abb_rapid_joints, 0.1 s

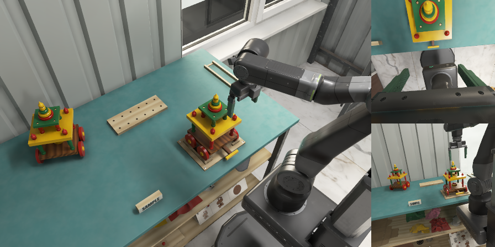R joints -19 -7 99 0 88 22, 324 21 360, 0 0 -100, -6 -100 0, 110. Torso joints 446. Base. Camera -104 663 1131, 49 -43 -76, -66 -75 0
MoveAbsJ [-19.0,-7.0,99.2,-0.1,87.6,22.4], vmax, fine, tool0;
g_MoveTo 110.0;
Set_torso [446.0];
Set_base [0.0,0.0,0.0];

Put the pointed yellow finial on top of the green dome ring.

Stop;
